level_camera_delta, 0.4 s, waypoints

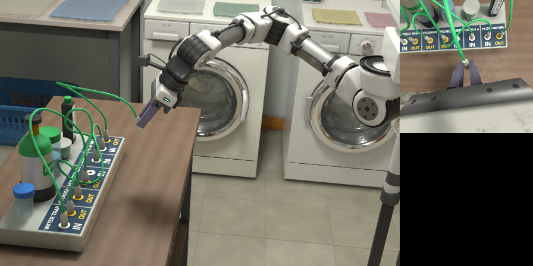R -108 707 1427, -54 84 3, -6 -7 100, 14. Base. Camera 1735, 2 46 89, 100 -5 0

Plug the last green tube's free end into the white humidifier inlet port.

R402516464496503526486 B500500500
